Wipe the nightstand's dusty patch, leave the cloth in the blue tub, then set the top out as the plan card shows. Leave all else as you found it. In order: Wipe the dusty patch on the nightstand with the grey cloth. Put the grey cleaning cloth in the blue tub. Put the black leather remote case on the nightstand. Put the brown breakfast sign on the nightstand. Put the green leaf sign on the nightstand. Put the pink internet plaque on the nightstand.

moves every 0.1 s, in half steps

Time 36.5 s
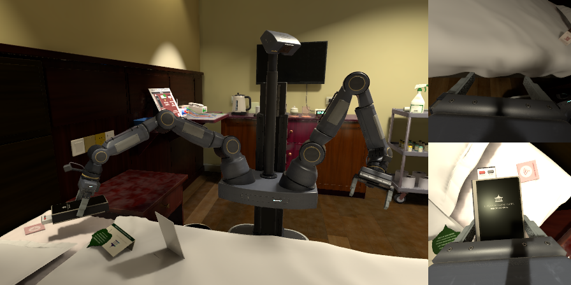C513 R365620490466591479447500585096e443540547 L644610482451563440413474543110e647500531

R495496522499506502500
R490496546499514502500
R483496579500522500500
R477496598500528500500
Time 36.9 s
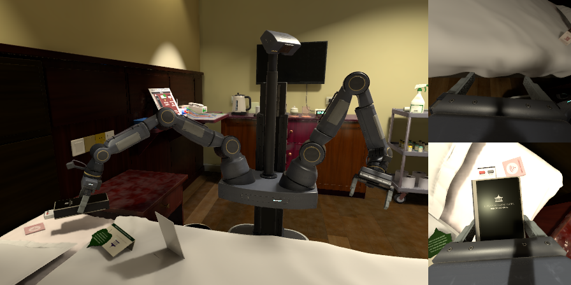C513 R362620501463591483457500590096e444537550 L644610482451563440413474543110e647500531

R473496614500534500500e500480545
R474496613500534500500
R474500617500536500500
R473502614500534500500
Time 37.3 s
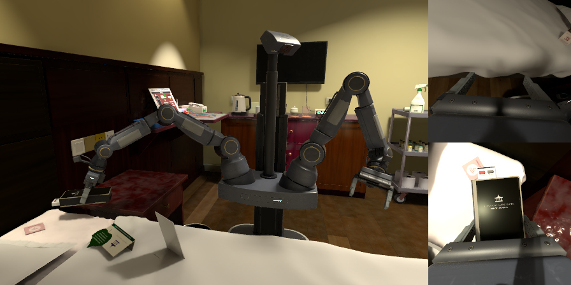C513 R356621524460591492480500598096e444534559 L644610482451563440413474543110e647500531

R474504617500536500500
R475506615500534500500
R475510615499534502500
R473514614499534502500
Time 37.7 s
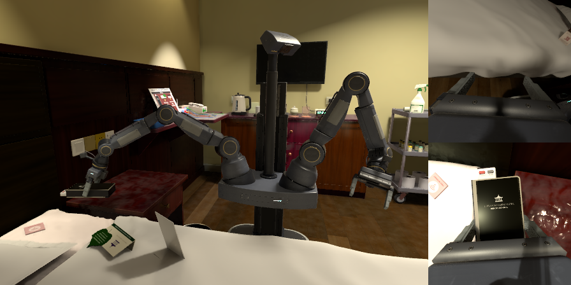C513 R351623547459591502504500600096e443534565 L644610482451563440413474543110e647500531

R477514612500534500500
R477518607500534500500
R476530591502528501500
R476548569502520501500
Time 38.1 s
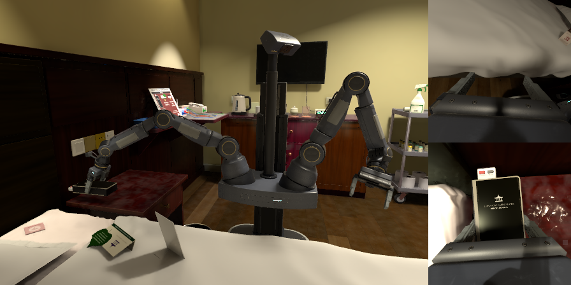C513 R346629567461591511526500597096e439540569 L644610482451563440413474543110e647500531

R481556537
R486552515499502502500
R492540503
R497524501
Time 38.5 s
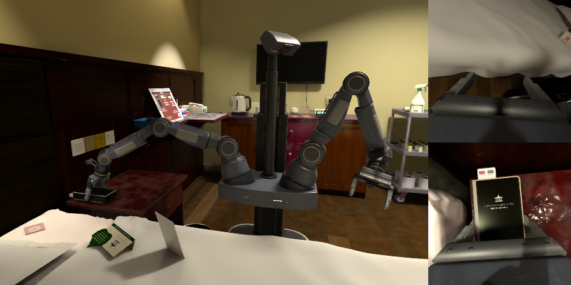C513 R343640571461591511528500596096e435550570 L644609482451563440413474543110e647500531

R502510501
hold
hold
R501500498500500500514
hold
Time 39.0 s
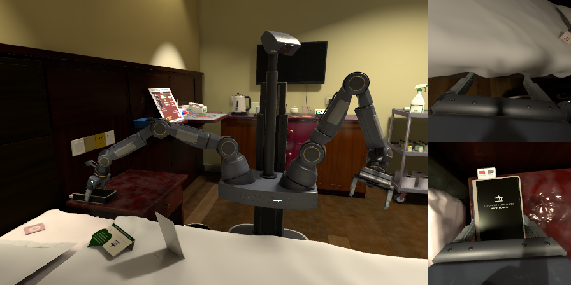C513 R343641571461591512528500596096e435551570 L644610482451563440413474543110e647500531

hold
hold
hold
hold
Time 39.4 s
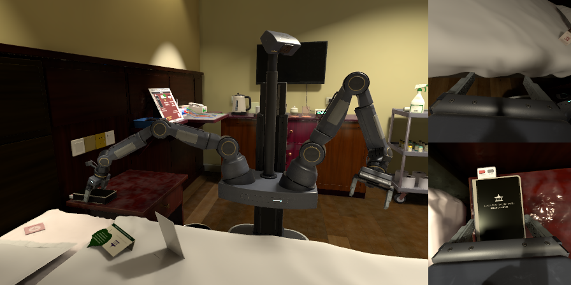C513 R343641571461591512528500596110e435551570 L644610482451563440413474543110e647500531

R506486501
R514468498
R526440493
R539416486
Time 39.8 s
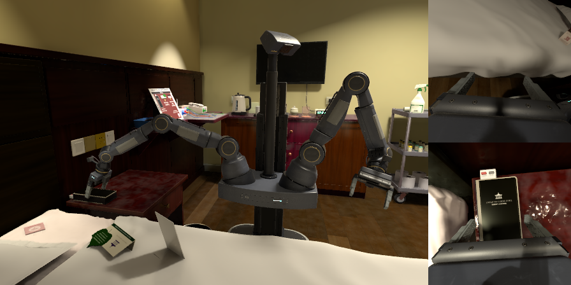C513 R346633570461591512528500596110e437545570 L644610482451563440413474543110e647500531

R555410472499496502500e547404501
R569422452499490502500
R579444437499484502500
R582464427498482504500
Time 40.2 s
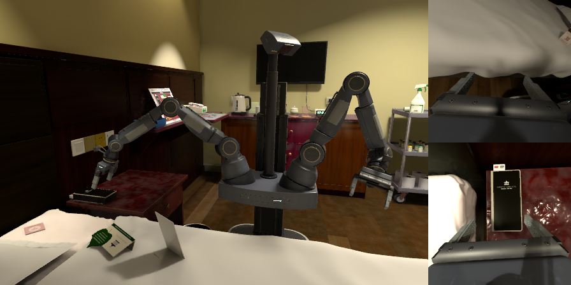C513 R360619559458591508520501598110e448526569 L645610482451563440413474543110e647500531

R585474422498480504500
R586476418498478504500
R585476420499478502500
R588478419498478504500
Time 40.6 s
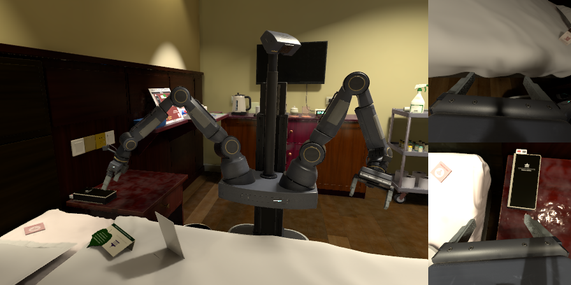C513 R378614543455589500505502600110e459514565 L645610482451563440413474543110e647500531

R585478420498480504500
R585478420498480504500
R583476421500478504500
R586476418500478504500
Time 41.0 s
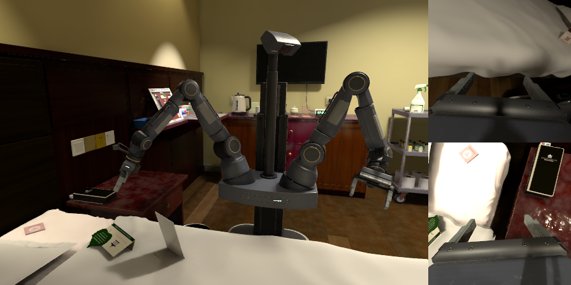C513 R395610526453588493490503599110e469506563 L645610482451563440413474543110e647500531

R588476419498478504500e534478504
R588478419499478502500
R585478420498478504500
R585478420498478504500
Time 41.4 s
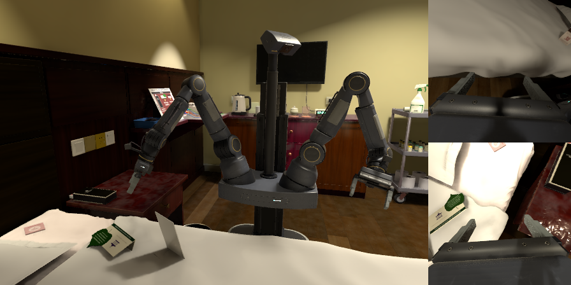C513 R413605510452586485475503597110e476502564 L645610482451563440413474543110e647500531

R588476419498478504500
R588476419498478504500
R586478418500480504500
R586478418498478504500
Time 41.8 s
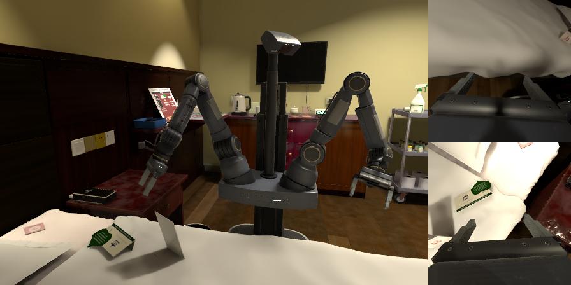C513 R431600493452585477461502592110e480500562 L645610482451563440413474543110e647500531

R586478418498478504500
R585478422498478504500
R585476420500478504500
R585478420498480504500
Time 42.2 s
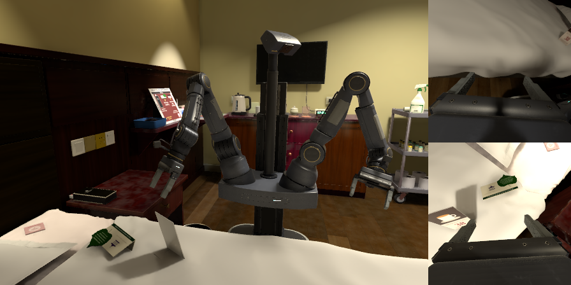C513 R448596476454583469447501585110e482500557 L645610482451563440413474543110e647500531

R587476421498480504500
R587476421498478504500
R587476421498478504500
R585478422498478504500e509510455
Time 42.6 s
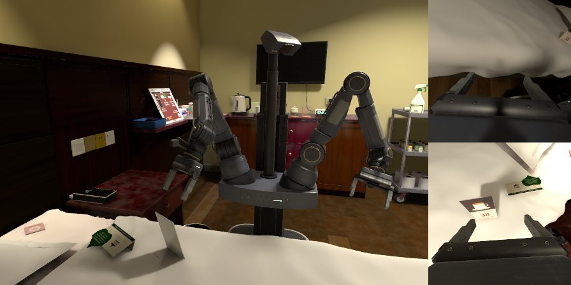C513 R466591460457582462435501576110e485501549 L645610482451563440413474543110e647500531

R575480432498480504500
R554486451499486502500
R533490470499492502500
R517494484
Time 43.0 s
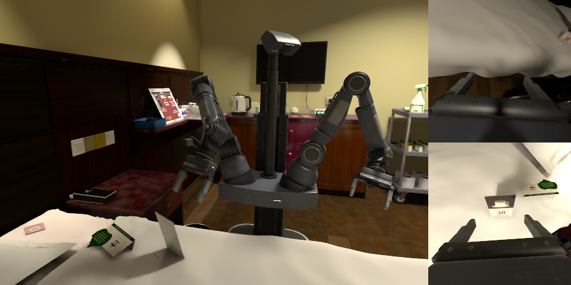C513 R476589451459581458428500570110e487502542 L645610482451563440413474543110e647500531

R507496495500498500500
hold
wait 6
R498498504
hold
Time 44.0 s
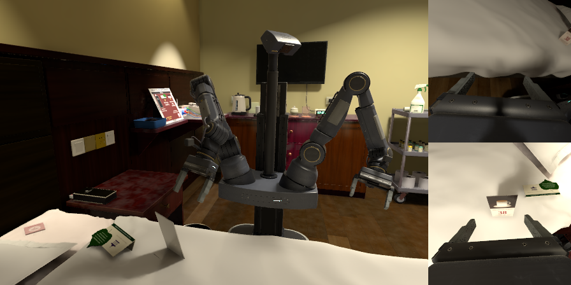C513 R477589450459581458428500569110e487503542 L645610482451563440413474543110e647500531

R498500504
hold
hold
R487508495500502500500
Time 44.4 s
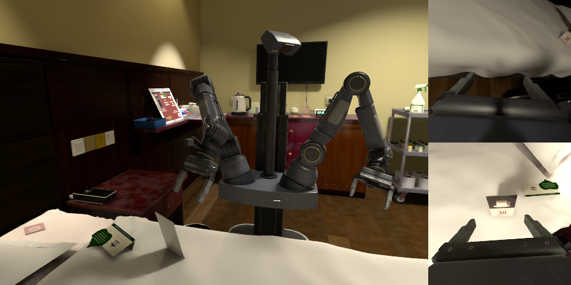C513 R477589450459581458428500569110e487503542 L645610482451563440413474543110e647500531

R474520485500504500500
R459538475500506500500
R452550467498508499500
R454554468
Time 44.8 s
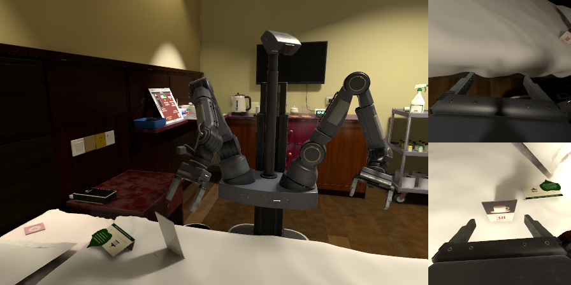C513 R469596445458581460431500572110e486506535 L645610482451563440413474543110e647500531

R461554471
R470552476
R472552477
R475546478
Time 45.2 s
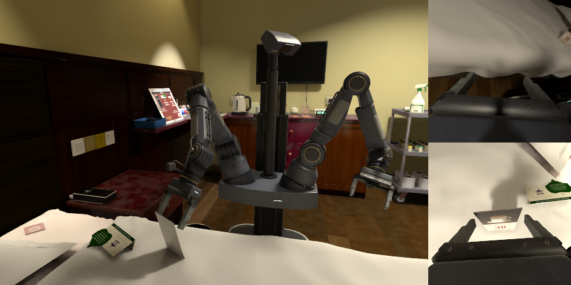C513 R462607440457581460432500573110e484513526 L645610482451563440413474543110e647500531

R480536481
R485526486
R488518492
R493510496
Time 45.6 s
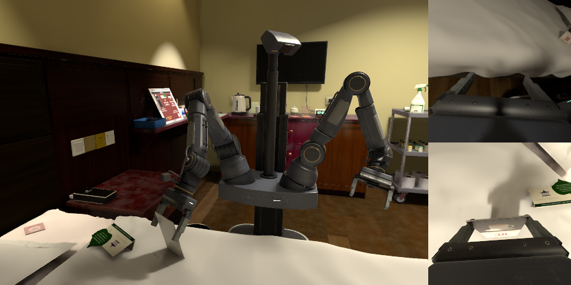C513 R459613436457581460432500573110e483517521 L645610482451563440413474543110e647500531

hold
hold
R501498503
R501498503500500500496
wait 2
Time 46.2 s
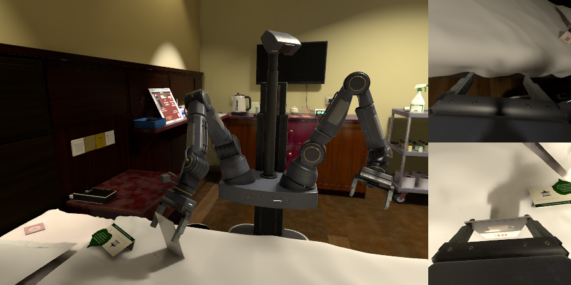C513 R459614436457581460432500573110e483517521 L645610482451563440413474543110e647500531

hold
R499500502500500500496
hold
R499498502500500500496
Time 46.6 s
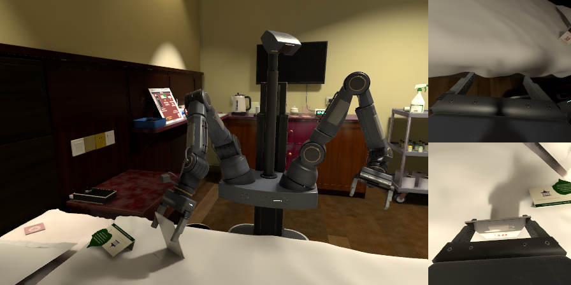C513 R459614436457581460432500573102e483517521 L645610482451563440413474543110e647500531

R499498502
R499498502500500500496
hold
R499496502
R499482502
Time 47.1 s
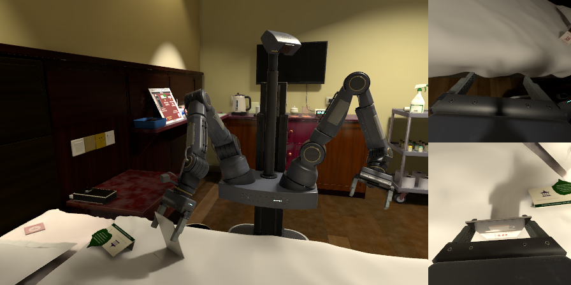C513 R459614436457581460432500573100e483517521 L645610482451563440413474543110e647500531

R499462502
R497434510
R493420519
R491426522
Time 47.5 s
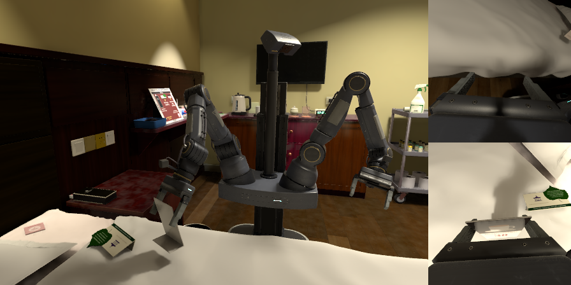C513 R458601438457581460431500573100e482513527 L645610482451563440413474543110e647500531

R490450520e492482534
R495474511e493492519
Re496498507
hold
hold
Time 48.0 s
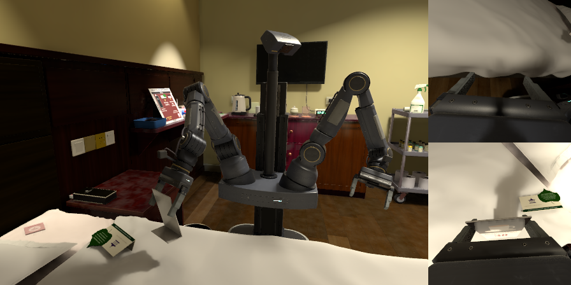C513 R457596440457581460432500573100e481510532 L645610482451563440413474543110e647500531

hold
hold
hold
R502498501
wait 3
R486498520500504500500
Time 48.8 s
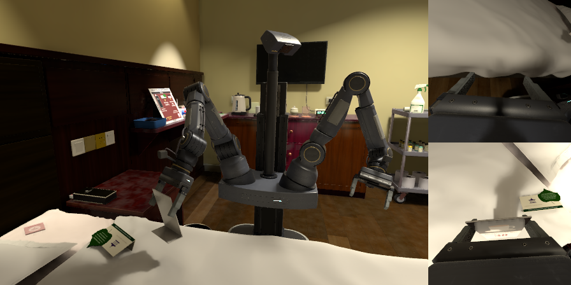C513 R457596440457581460432500573100e481510532 L645610482451563440413474543110e647500531

R470498541500506500500
R451498569500510500500
R439496586500512500500
R431496597500514500500
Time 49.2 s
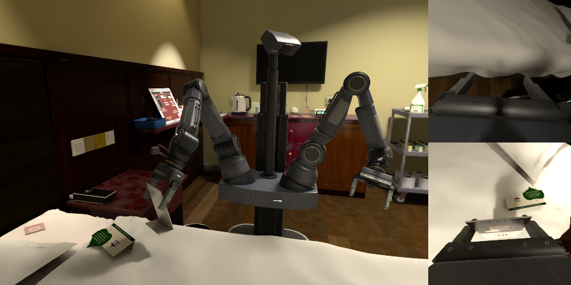C513 R446596454454581463437500578100e479507540 L645610482451563440413474543110e647500531

R428496598500514500500
R428496598500514500500
R431496597500514500500
R430496599500514500500
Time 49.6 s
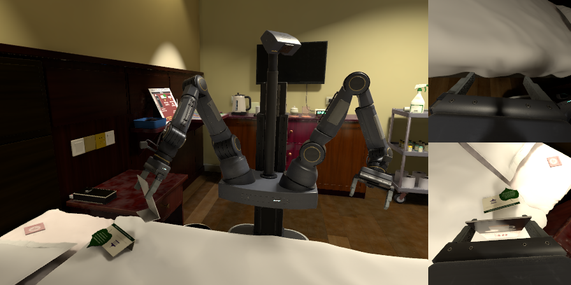C513 R432595474451581467445500583100e478503553 L645610482451563440413474543110e647500531

R430496599500514500500
R430496599500514500500
R430496599500514500500
R431496602502516501500
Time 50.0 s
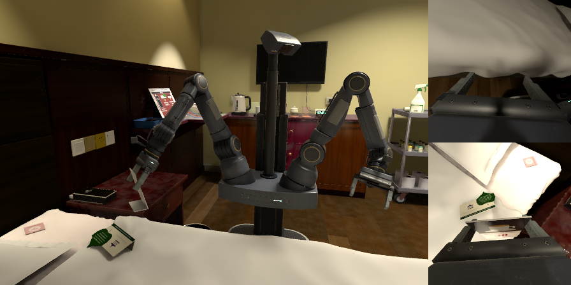C513 R417595494448581472453500588100e479500564 L645610482451563440413474543110e647500531

R433496601502514501500
R435498602500514500500
R439500603500514500500
R442500605500514500500
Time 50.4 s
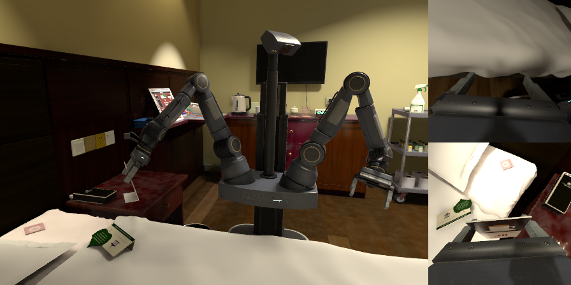C513 R404595515446581478462500593100e480499571 L645610482451563440413474543110e647500531

R448502608500514500500
R451502610500516500500
R452504612500516500500
R456504614500514500500
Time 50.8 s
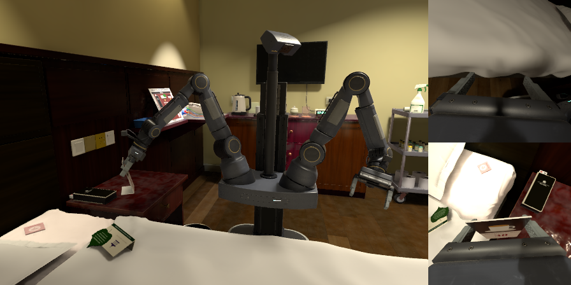C513 R394596537444581483473501596100e481499575 L645610482451563440413474543110e647500531

R460506614502514501500
R464506614502514501500
R468508616500514500500
R470510617500514500500
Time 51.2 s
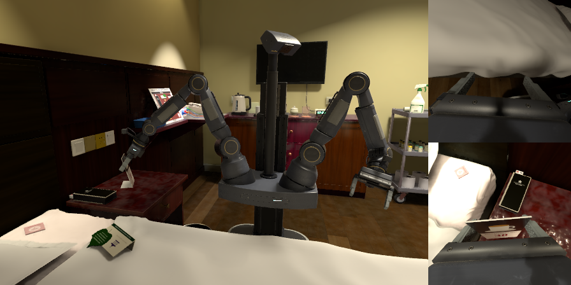C513 R387597561442581489482500598100e480500578 L645610482451563440413474543110e647500531

R470510617500514500500
R470510617502514501500
R469510619502514501500
R470510617500512500500
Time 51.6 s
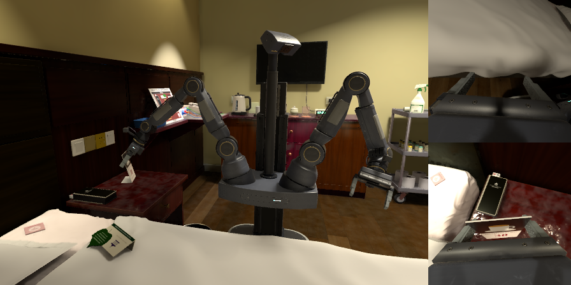C513 R380600584441581495492500600100e476502581 L645610482451563440413474543110e647500531

R469508619500514500500
R470508617500514500500
R470510617500514500500e470528541
R471510615500514500500
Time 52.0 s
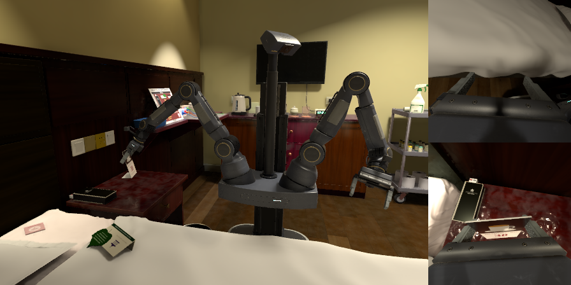C513 R374602608442581501502500600100e469507588 L645610482451563440413474543110e647500531

R473508616502514501500
R472508613502514501500
R471508615499514502500
R471510615499514502500
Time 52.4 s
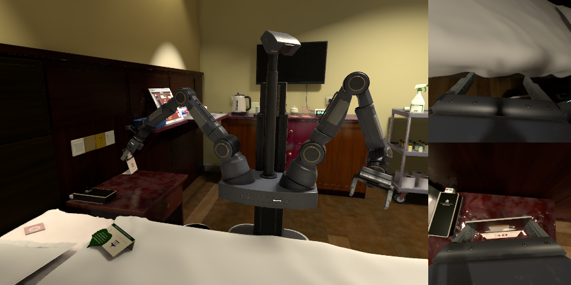C513 R368604632442581506511501599100e462515596 L645609482451563440413474543110e647500531

R471508615502514501500
R470508617502514501500
R470508613500514500500
R472508613500514500500
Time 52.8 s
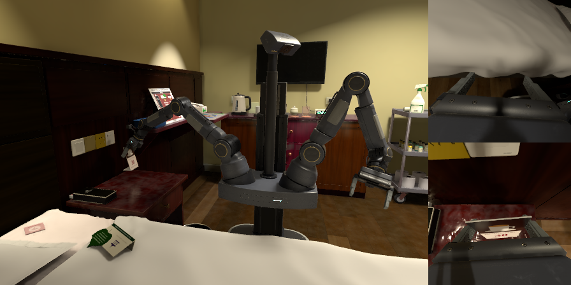C513 R361606655443581512521501598100e455527605 L645610483451563440413474543110e647500531

R470510613502514501500
R469522596502512501500
R469540574501510503500
R475554545
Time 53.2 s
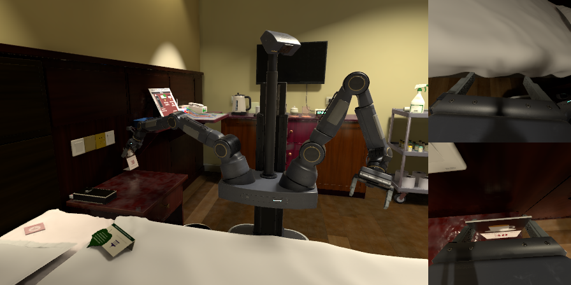C513 R355613674444581516529500596100e449547615 L644609483451563440413474543110e647500531

R481554520
R490542502
R496528498
R501512498500500500500
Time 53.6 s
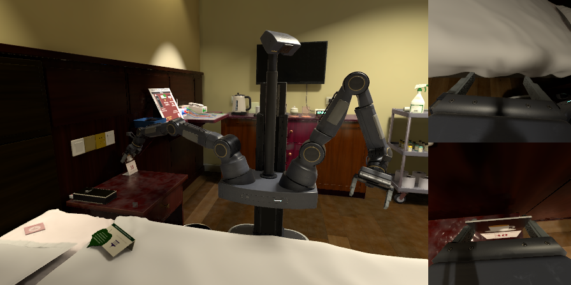C513 R353621675443581517529500596100e447557618 L645609483451563440413474543110e647500531

hold
hold
R503504499498500499510
R503504499498500499508
hold
